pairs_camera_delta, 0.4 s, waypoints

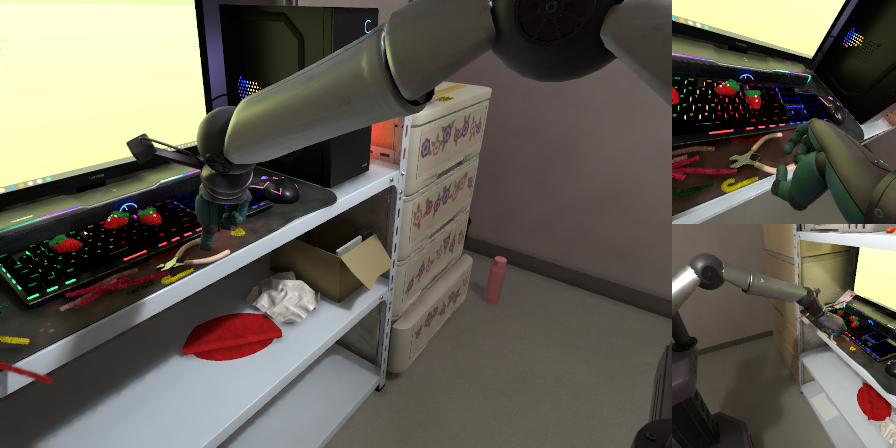R -204 29 679, -24 87 42, -17 -47 87, 8, tips 18 31 106, 18 64 108, 6 44 74, -10 40 66, -21 39 60. Camera 374, 2 -89 -45

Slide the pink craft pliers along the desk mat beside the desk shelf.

position x=-11 y=+36 z=+7 rotation rx=+0.1 ry=-0.7 rz=+0.0 grip=-1 thumb thumb_x=+0 thumb_y=+0 thumb_z=+0 index index_x=+0 index_y=+0 index_z=+0 middle middle_x=+0 middle_y=+0 middle_z=+0 ring ring_x=+0 ring_y=+0 ring_z=+0 little little_x=+0 little_y=+0 little_z=+0
